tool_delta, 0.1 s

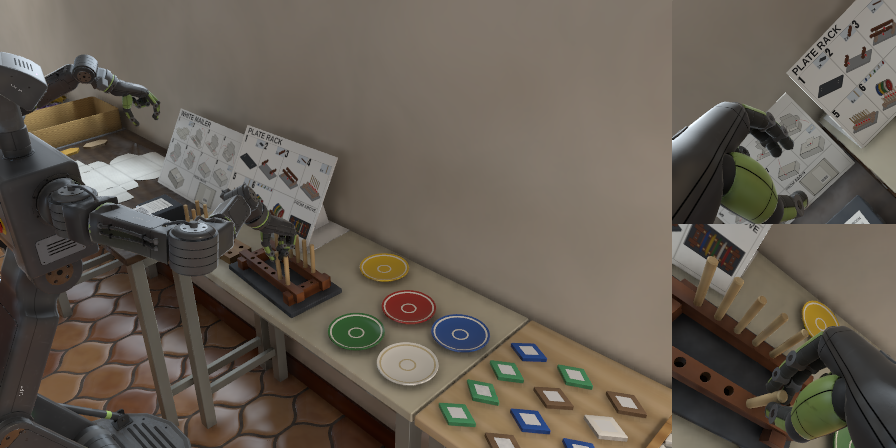R -179 870 1384, -2 100 -1, 77 3 64, 4, tips 15 31 124, 24 52 125, 6 48 124, -10 41 60, -22 40 54. L -609 651 1844, 16 98 8, -86 18 -48, 44, tips 15 -17 124, 24 -76 126, 6 -76 125, -10 -40 66, -22 -39 59. Base. Camera 998, -2 49 87, 100 3 0

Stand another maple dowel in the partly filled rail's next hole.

R500500500500500500503t500498500i500502500m500502500r500500500l500500500 L500500500500500500501t500500500i500500499m500500500r500500500l501500500 B500500500
